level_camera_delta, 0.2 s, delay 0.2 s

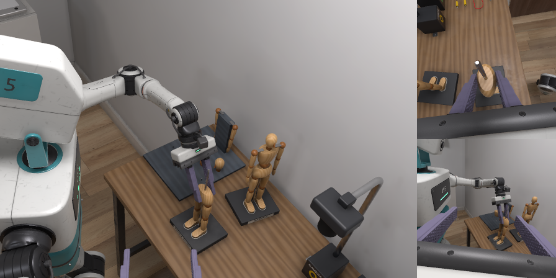R -1 902 498, -7 21 98, 100 3 7, 128. L 115 1146 849, 31 86 -41, -80 0 -60, 40. Base. Camera 1346, 8 73 68, 99 -11 0

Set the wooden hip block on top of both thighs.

R500500500 L500501500500500500514 B500500500
